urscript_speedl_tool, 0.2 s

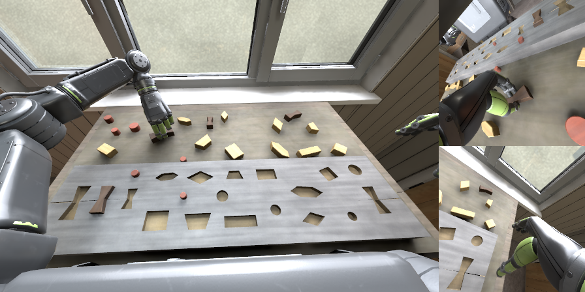R 458 266 202, 0 100 1, 12 -1 99, 96, tips 15 -12 123, 21 106 124, 4 106 125, -13 107 122, -28 104 102. L -214 388 375, 1 100 0, -49 0 87, 16, tips 15 -31 125, 24 -62 126, 6 -61 126, -10 -40 66, -22 -39 60. Base. Head -2 51. Camera 426, 0 78 63, 100 0 0

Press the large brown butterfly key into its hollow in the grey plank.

speedl(in_tool([0.000, 0.000, 0.000, 0.00, 0.00, 0.00]), a=5) # right
rq_move(0) # right
set_thumb([0.000, 0.000, 0.000]) # right
set_index([0.000, 0.000, 0.000]) # right
set_middle([0.000, 0.000, 0.000]) # right
set_ring([0.000, 0.000, 0.000]) # right
set_little([0.000, 0.000, 0.000]) # right
speedl(in_tool([0.000, 0.000, -0.018, 0.00, 0.00, 0.00]), a=5) # left
rq_move(254) # left
set_thumb([0.010, -0.094, -0.042]) # left
set_index([-0.005, 0.048, -0.017]) # left
set_middle([-0.005, 0.042, -0.019]) # left
set_ring([0.000, 0.000, -0.009]) # left
set_little([0.002, 0.000, -0.008]) # left
set_base([0.000, 0.000, 0.00])
set_head([0.00, 0.00])
